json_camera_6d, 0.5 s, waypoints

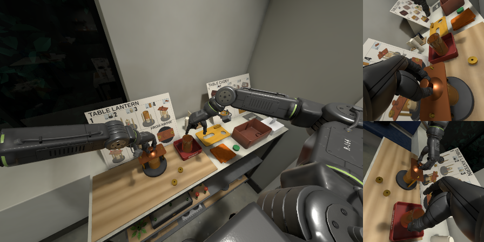R 62 51 538, 0 77 64, -100 -1 1, 46, tips 13 0 105, 13 79 107, 5 37 63, -8 34 55, -18 33 50. L -137 125 540, 1 75 66, -54 56 -63, 11, tips 13 -26 104, 20 -50 106, 6 -51 106, -9 -36 47, -18 -35 43. Base. Camera 591, 0 -77 -64
{"right": {"position": [0.062, 0.051, 0.538], "rotation": [-0.015, 0.641, -0.768, -1.000, -0.013, 0.009], "gripper": 0.046, "thumb": [0.013, 0.000, 0.105], "index": [0.013, 0.079, 0.107], "middle": [0.005, 0.037, 0.063], "ring": [-0.008, 0.034, 0.055], "little": [-0.018, 0.033, 0.050]}, "left": {"position": [-0.137, 0.125, 0.540], "rotation": [0.840, 0.351, -0.414, -0.543, 0.555, -0.630], "gripper": 0.011, "thumb": [0.013, -0.026, 0.104], "index": [0.020, -0.050, 0.106], "middle": [0.006, -0.051, 0.106], "ring": [-0.009, -0.036, 0.047], "little": [-0.018, -0.035, 0.043]}, "base": [0.000, 0.000, 0.000]}

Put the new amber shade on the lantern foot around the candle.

{"right": {"position": [-0.002, 0.147, 0.525], "rotation": [0.420, 0.582, -0.696, -0.907, 0.270, -0.323], "gripper": 0.026, "thumb": [0.012, 0.012, 0.105], "index": [0.013, 0.066, 0.106], "middle": [0.005, 0.037, 0.063], "ring": [-0.008, 0.033, 0.056], "little": [-0.018, 0.033, 0.050]}, "left": {"position": [-0.157, 0.105, 0.504], "rotation": [0.839, 0.350, -0.416, -0.544, 0.554, -0.631], "gripper": 0.028, "thumb": [0.013, -0.017, 0.105], "index": [0.020, -0.062, 0.106], "middle": [0.006, -0.061, 0.106], "ring": [-0.009, -0.034, 0.049], "little": [-0.018, -0.035, 0.045]}, "base": [0.000, 0.000, 0.000]}
